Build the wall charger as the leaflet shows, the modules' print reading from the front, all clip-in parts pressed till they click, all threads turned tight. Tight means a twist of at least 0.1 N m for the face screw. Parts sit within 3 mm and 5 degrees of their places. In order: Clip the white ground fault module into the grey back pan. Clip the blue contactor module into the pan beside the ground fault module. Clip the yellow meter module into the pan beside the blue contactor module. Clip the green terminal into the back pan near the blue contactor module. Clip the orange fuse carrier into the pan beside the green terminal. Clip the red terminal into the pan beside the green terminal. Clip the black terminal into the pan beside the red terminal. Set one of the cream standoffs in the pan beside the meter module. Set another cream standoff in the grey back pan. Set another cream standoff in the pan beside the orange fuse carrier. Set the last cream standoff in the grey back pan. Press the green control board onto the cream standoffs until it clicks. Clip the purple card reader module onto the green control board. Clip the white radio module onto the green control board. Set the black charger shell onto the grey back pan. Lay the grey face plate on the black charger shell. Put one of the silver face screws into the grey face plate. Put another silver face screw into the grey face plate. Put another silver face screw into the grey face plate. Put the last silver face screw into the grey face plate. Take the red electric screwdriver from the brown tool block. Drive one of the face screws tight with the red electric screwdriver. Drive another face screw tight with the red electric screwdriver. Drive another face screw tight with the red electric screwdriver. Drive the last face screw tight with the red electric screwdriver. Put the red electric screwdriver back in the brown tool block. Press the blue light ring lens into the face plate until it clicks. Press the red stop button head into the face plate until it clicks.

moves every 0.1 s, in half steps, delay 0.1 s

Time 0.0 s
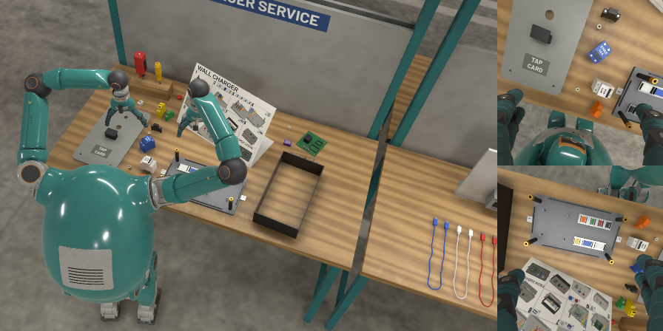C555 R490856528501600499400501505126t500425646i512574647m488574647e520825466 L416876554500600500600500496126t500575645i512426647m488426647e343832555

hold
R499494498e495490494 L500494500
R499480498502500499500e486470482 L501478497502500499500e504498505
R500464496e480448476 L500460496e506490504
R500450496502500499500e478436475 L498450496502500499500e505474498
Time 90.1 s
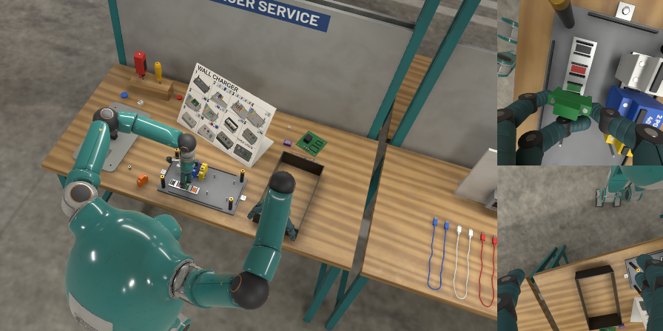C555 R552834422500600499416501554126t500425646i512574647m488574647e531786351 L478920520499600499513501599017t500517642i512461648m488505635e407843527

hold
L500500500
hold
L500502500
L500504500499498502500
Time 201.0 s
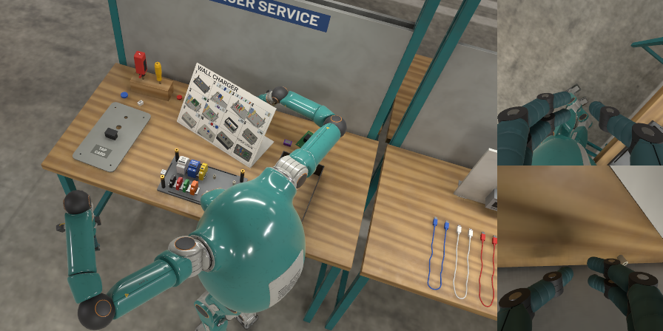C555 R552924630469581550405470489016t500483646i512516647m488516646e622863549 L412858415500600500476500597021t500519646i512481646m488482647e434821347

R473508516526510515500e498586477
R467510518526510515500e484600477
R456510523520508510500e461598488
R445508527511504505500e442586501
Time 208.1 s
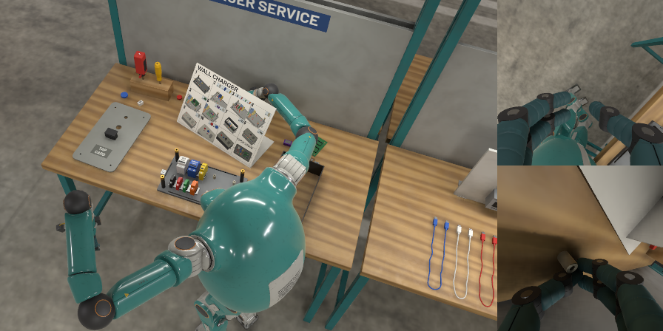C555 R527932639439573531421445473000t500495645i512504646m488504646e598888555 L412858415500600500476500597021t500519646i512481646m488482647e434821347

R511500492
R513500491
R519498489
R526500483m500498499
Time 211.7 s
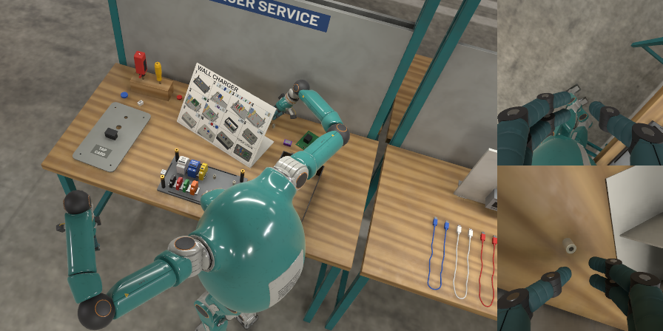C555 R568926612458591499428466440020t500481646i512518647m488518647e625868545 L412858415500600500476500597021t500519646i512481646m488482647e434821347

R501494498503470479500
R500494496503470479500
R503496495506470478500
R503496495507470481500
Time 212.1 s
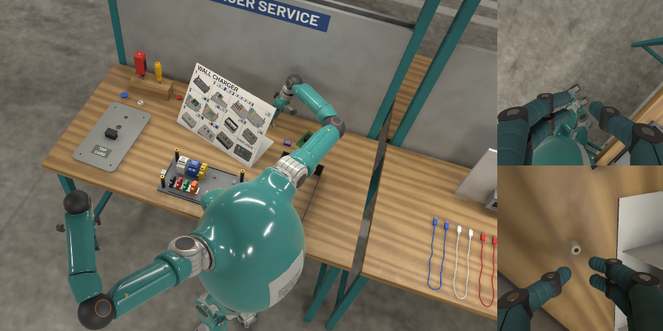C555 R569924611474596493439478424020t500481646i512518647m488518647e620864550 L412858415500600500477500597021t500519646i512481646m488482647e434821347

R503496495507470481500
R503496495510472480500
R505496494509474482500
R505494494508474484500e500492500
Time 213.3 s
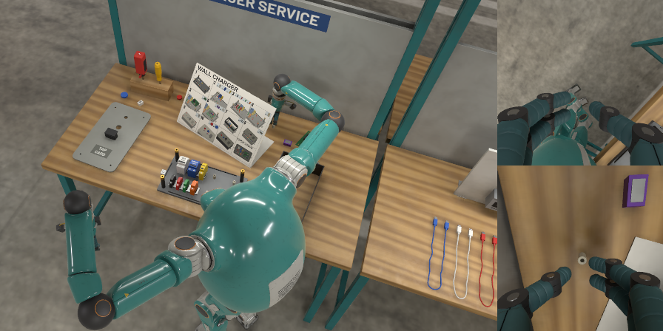C555 R571923609500600500470500405020t500481646i512518647m488518647e619858552 L412858415500600500477500597021t500519646i512481646m488482647e434821347

R504536500501500498500
R503538499
R500532500
R500520500
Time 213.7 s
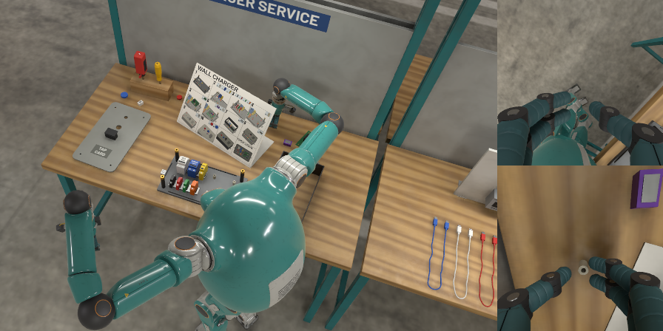C555 R572929609500600500470500405020t500481646i512518647m488518647e619861551 L412858415500600500476500597021t500519646i512481646m488482647e434821347

R500510500
hold
hold
Rt500505500i500495500m500495500
Rt500506500i500494500m500494500
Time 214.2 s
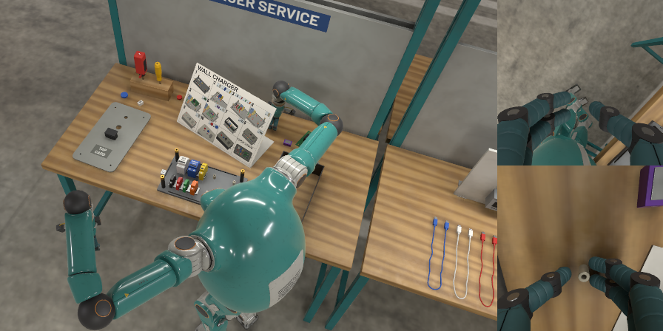C555 R572932609500600500470500405020t500481646i512518647m488518647e618863551 L412858415500600500476500597021t500519646i512481646m488482647e434821347

Ri500494500m500494500
Rt500506500i500494500m500494500
Rt500506500i500494500m500494500
Rt500506500i500494500m500494500
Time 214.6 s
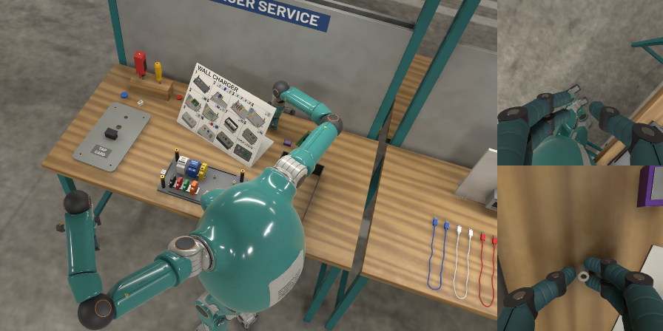C555 R572932609500600500470500405008t500487646i512512647m488512647e618863551 L412858415500600500476500597021t500519646i512481646m488482647e434821347

Rt500501499i500494499m500496499
Rt500504498i500497498m500496498
R500498500t500507496i500495497m500494497
R500484500t500511495i500495497m500494497
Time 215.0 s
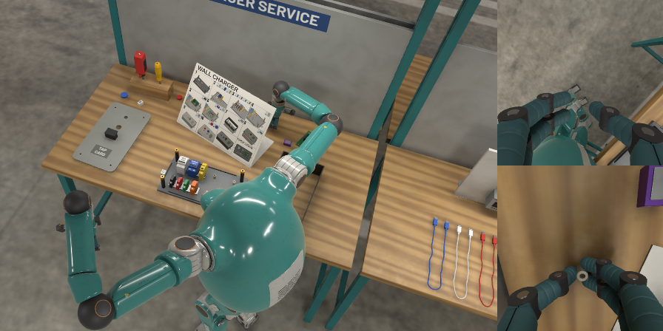C555 R572932609500600500470500405002t500489646i512508647m488509647e618863551 L412858415500600500476500597021t500519646i512481646m488482647e434821347

R500466500
R501448498i500495498m500493497
R501440498t500507497m500491496
R500450500
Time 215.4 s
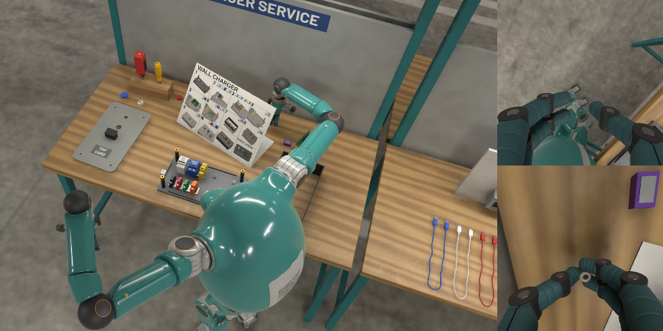C555 R572925609500600500470500405000t500492645i512507646m488510647e619858551 L412858415500600500477500597021t500519646i512481646m488482647e434821347

R500468500
R500486500
hold
hold
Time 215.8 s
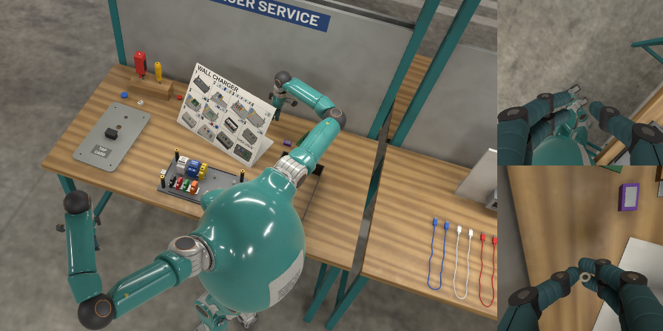C555 R572918609501600500470500405000t500492645i512506646m488509647e619854551 L412858415500600500476500597021t500519646i512481646m488482647e434821347

hold
B498500496
B491499484
B481499467
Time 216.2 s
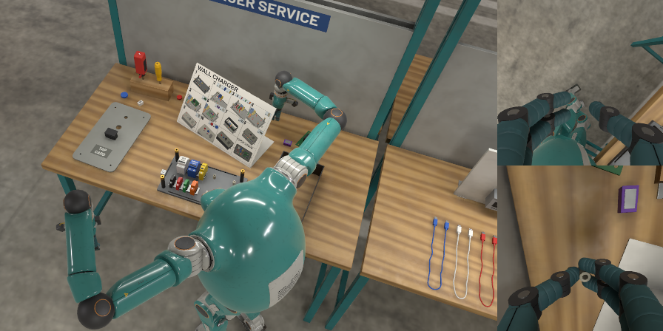C555 R574918608501600500469500405000t500492645i512506646m488509647e620854551 L412858416500600500477500597021t500519646i512481646m488482647e434821347

Ri500497499 B472499451
B466499440
B462500435
B463500435
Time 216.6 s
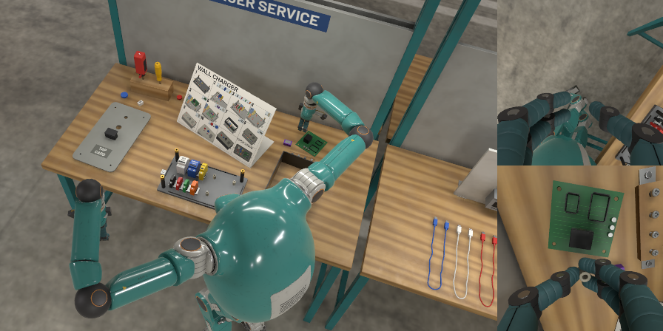C555 R610918591500600500454500411000t500492645i512506646m488509647e643854531 L420858427500600500493500600021t500519646i512481646m488482647e430821354

B466499440
B472499451
B480500465
B490500482
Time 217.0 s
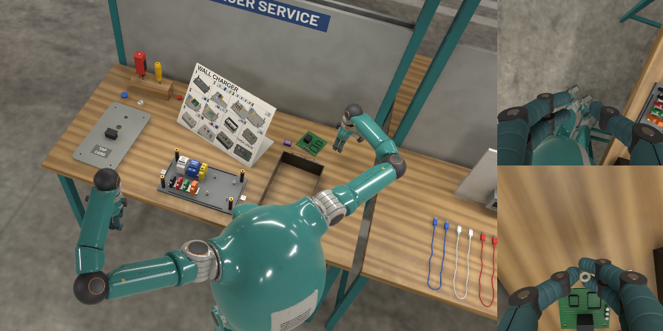C555 R645918566500600500440500420000t500492645i512506646m488509647e668854499 L429858436500600500510500600021t500519646i512481646m488482647e427821364

hold
hold
hold
hold
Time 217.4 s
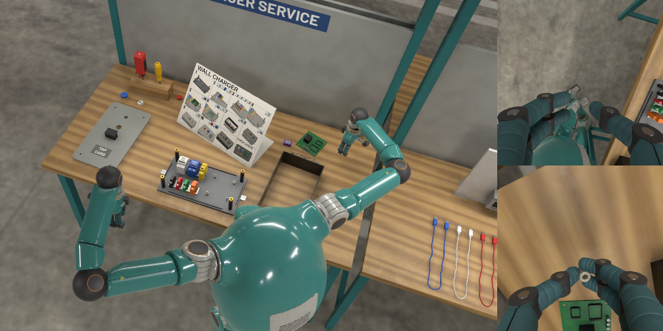C555 R647918563500600500439500421000t500492645i512506646m488509647e672854493 L430858437500600500512500599021t500519646i512481646m488482647e427821366

hold
hold
hold
hold
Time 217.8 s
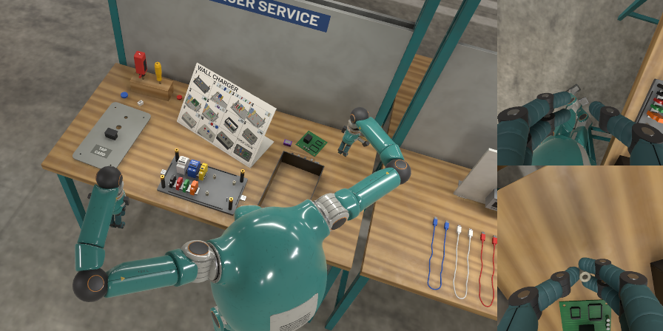C555 R647918563501600500439500421000t500492645i512506646m488509647e672854493 L430858437500600500512500599021t500519646i512481646m488482647e427821366

hold
R500496500
R498480498500496500500i500498499m500490495
R490462495500490500500
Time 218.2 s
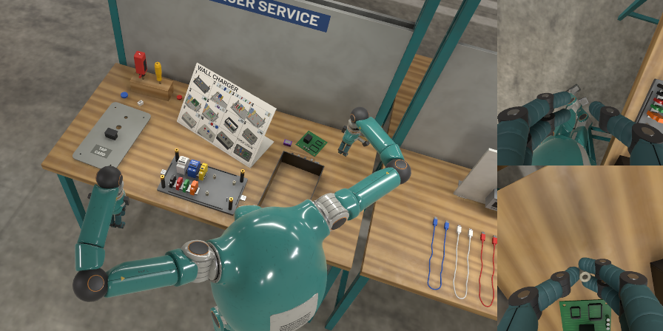C555 R647917563500600500439500421000t500492645i512506646m488509647e672853493 L430858437500600500512500599021t500519646i512481646m488482647e427821365

R469446485500480500500i500495498m500493497
R444440475500470500500t500506498i500496499m500494498
R423456465500464500500t500505498i500497499m500495498
R408478457500460500500
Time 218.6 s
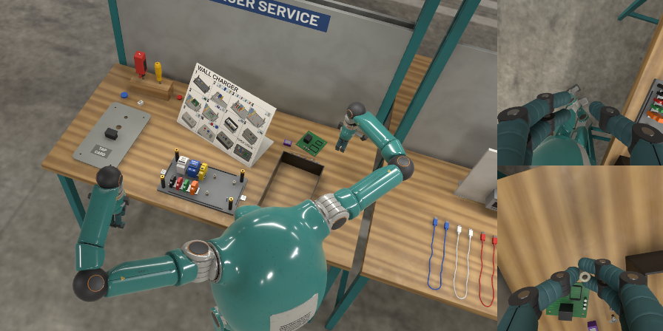C555 R639905559501600501454501411000t500492645i512506646m488509647e672846492 L430858437500600500512500599021t500519646i512481646m488482647e427821365

R404492455498456500500
R404498455498454502500m500494498e488516519
R400500454500450502500t500506497i500496498m500493497e483534529
R402500455500448502500t500507497m500492497
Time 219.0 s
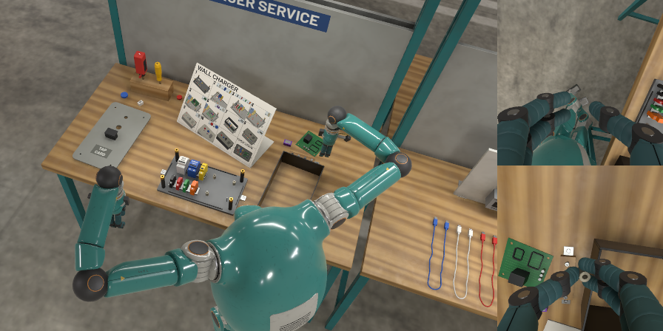C555 R617904549501600500486500401000t500492645i512506646m488510647e670846495 L430858437500600500512500599021t500519646i512481646m488482647e427821366

R402500455500446502500
R402500455498444500500t500507497
R402500455500442500500
R400500455500440502500e443532555
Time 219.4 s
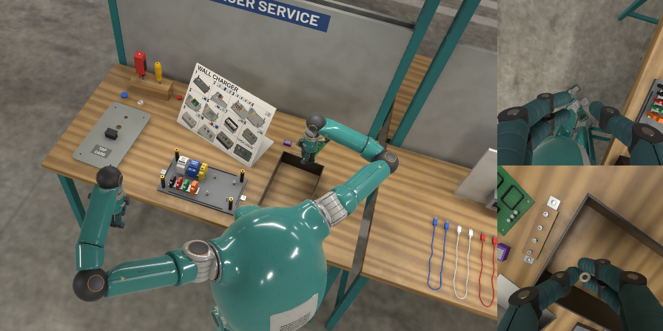C555 R596904539501600500528500404000t500492645i512506646m488509647e663855504 L430858437500600500512500599021t500519646i512481646m488482647e427821366

R400500454500440502500e436514556
R402500455498440500500e428498558
R402500455498442500500e423496555
R402498455500442502500e415496550
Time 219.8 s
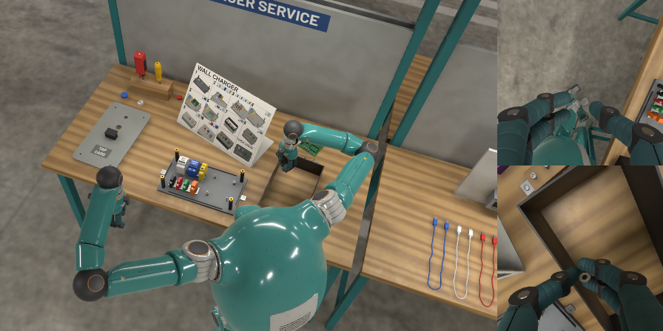C555 R574904528501600500568500427000t500492645i512506646m488509647e649860517 L430858437500600500512500599021t500519646i512481646m488482647e427821366

R402500455500442502500e409494548
R402500455500444502500e404494543
R402500455500448502500e398492537
R404498455500450500500e395488528
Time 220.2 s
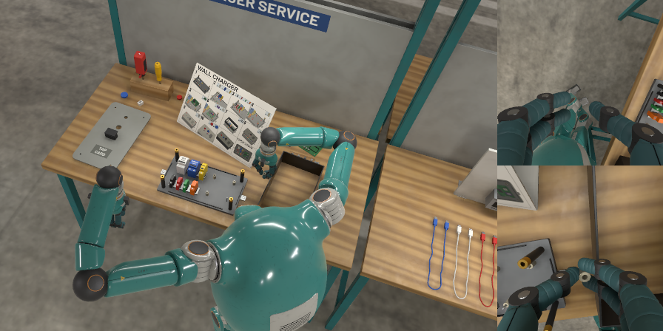C555 R552904518500600500593500462000t500492645i512506646m488509647e628859527 L430858437500600500512500599021t500519646i512481646m488482647e427821366

R402498453500452500500e390496520
R404502455500454502500
R408518457498458502500
R413534460500464500500
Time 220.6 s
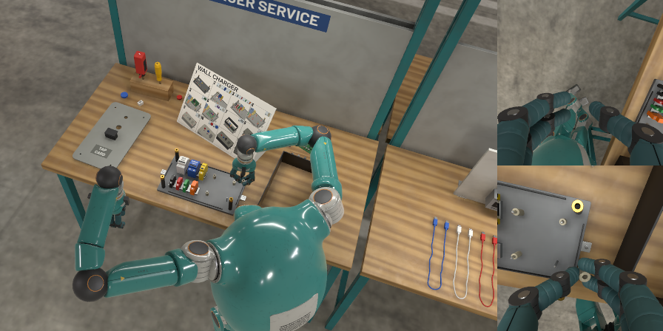C555 R531904508500600500600500498000t500492645i512506646m488509647e603858532 L430858437500600500512500599021t500519646i512481646m488482647e427821366

R437552470500470500500
R461562482500476502500
R485552493500486502500
R496536498500494502500
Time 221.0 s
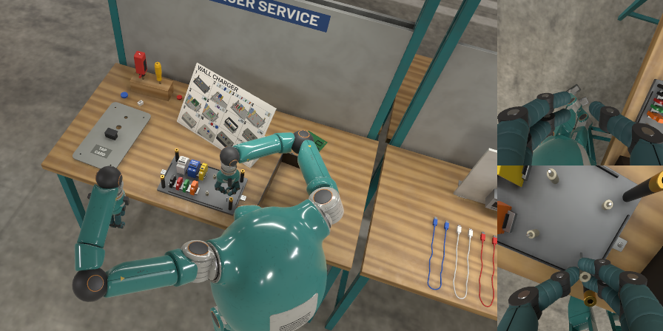C555 R519916502501600500598499519000t500492645i512506646m488509647e588864530 L430858437500600500512500599021t500519646i512481646m488482647e427821366

R500518500
hold
hold
hold
R500502502
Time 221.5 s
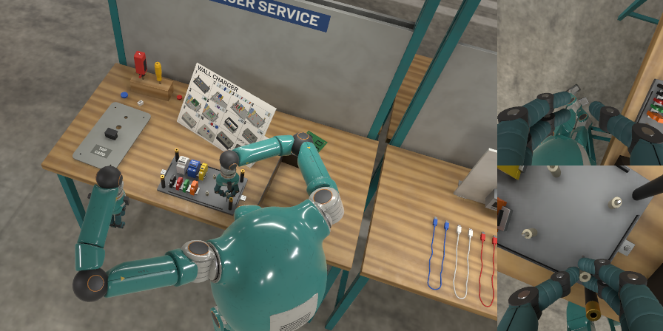C555 R519919502500600500598500521000t500492645i512506646m488509647e588867529 L430858437500600500512500599021t500519646i512481646m488482647e427821365

R500506502500500498500
R500508500502500496500
R498510500502500496500
R498510500
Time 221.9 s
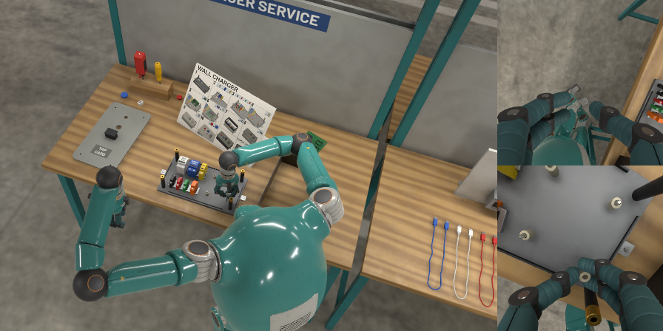C555 R519920502502600501598498521000t500492645i512506646m488509647e587867529 L430858437500600500512500599021t500519646i512481646m488482647e427821366

R500510500
R500510500
R500512500
R500512500
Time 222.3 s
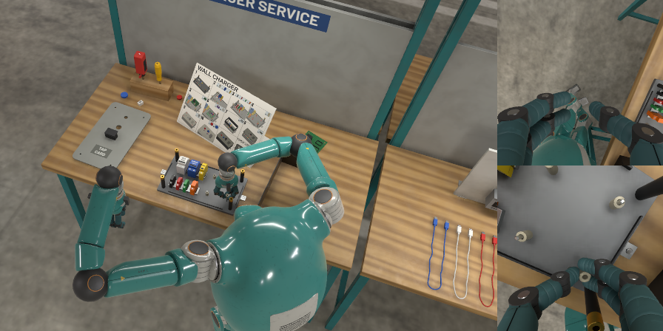C555 R519923502502600501598498521000t500492645i512506646m488509647e587868529 L430858437500600500512500599021t500519646i512481646m488482647e427821366

R500510502
R500510502
R500512500
R500512500t500505498i500499500m500493498
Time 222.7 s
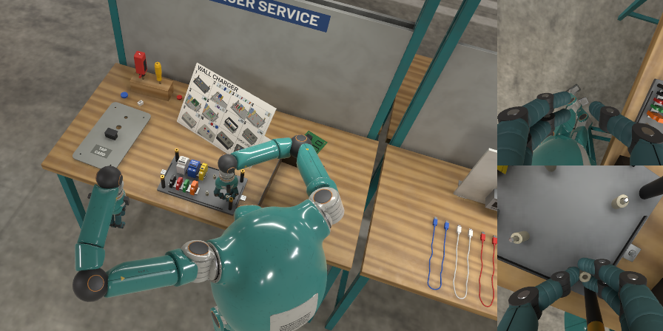C555 R519925503502600501598498521000t500492645i512506646m488509647e587869529 L430858437500600500512500599021t500519646i512481646m488482647e427821366

R500512502
R500512500m500493497
R500512500
R500510500
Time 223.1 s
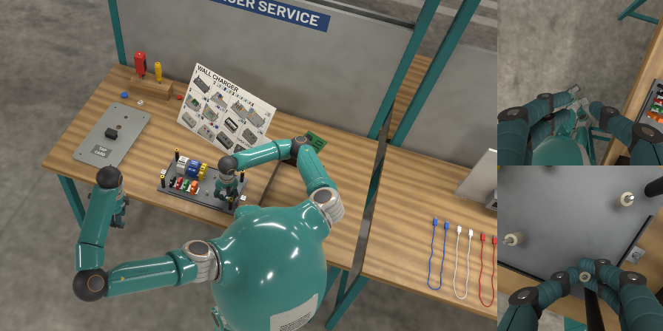C555 R519928502502600501598498521000t500492645i512506646m488509647e587871528 L430858437500600500512500599021t500519646i512481646m488482647e427821366

R500510500
R500508502
hold
R500502500
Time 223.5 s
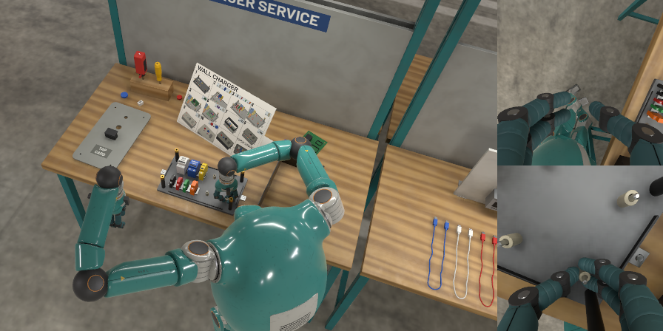C555 R518930503502600501598498521000t500492645i512506646m488509647e587872528 L430858437500600500512500599021t500519646i512481646m488482647e427821366

Rt500506497i500498499
hold
Rt500503499i500499500m500497499
Rt500500501i500500501m500500501
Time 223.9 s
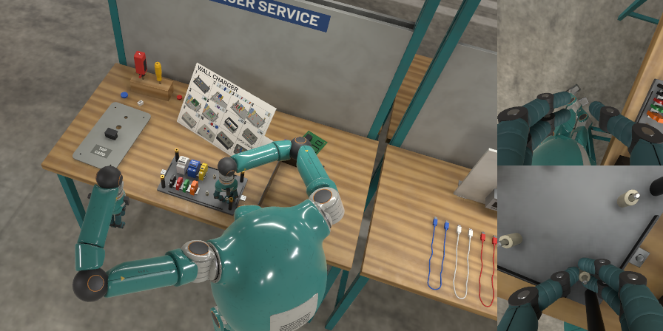C555 R518930503502600501598498521000t500492645i512506646m488509647e587872528 L430858437500600500512500599021t500519646i512481646m488482647e427821366

Rt500498500i500502500m500502500
Rt500497500i500503500m500503500
Rt500496499i500505499m500504499
Rt500492500i500511501m500508500
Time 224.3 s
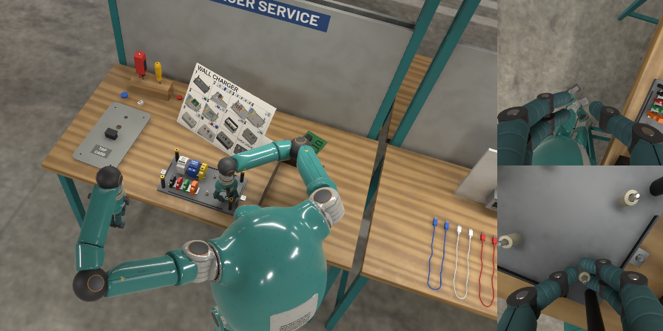C555 R518930503502600501598498521003t500489645i512507646m488512647e587872528 L430858437500600500512500599021t500519646i512481646m488482647e427821366

Rt500485500i500522500m500517499
Rt500484500i500524500m500520499
Rt500488500i500514500m500512500
Ri500505500m500504500
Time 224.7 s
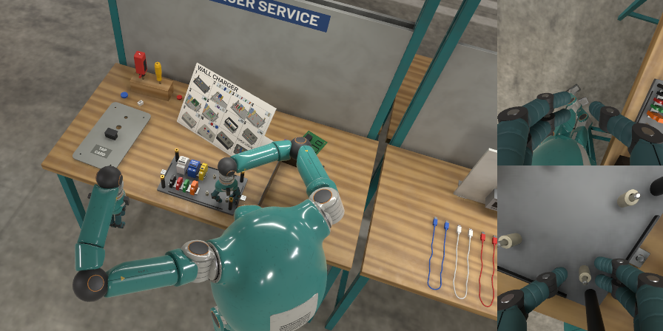C555 R518930503502600501598498521036t500474645i512528646m488528646e587872528 L430858437500600500512500599021t500519646i512481646m488482647e427821366

Ri500499500
Rm500498500
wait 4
R500490500
R500472500
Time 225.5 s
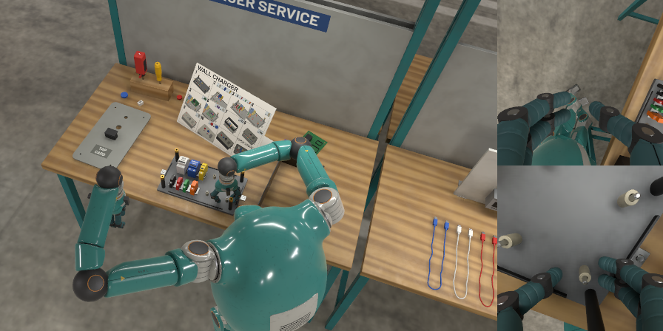C555 R518930503502600501598498521041t500471645i512529646m488529646e587872528 L430858437500600500512500599021t500519646i512481646m488482647e427821365

R502446502500502498500
R506422505500506498500
R518412518500510500500
R537420536498512500500
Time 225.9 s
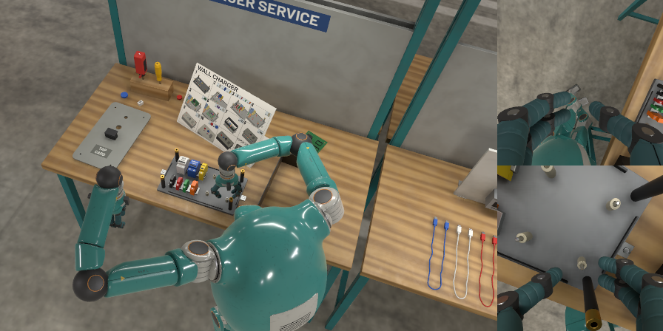C555 R519919503503600501598497519041t500471645i512529646m488529646e587866529 L430858437500600500512500599021t500519646i512481646m488482647e427821365

R555440551498514500500e569440514
R568466565500516500500e587448510
R576486571500518500500e594472503
R576498571500518500500
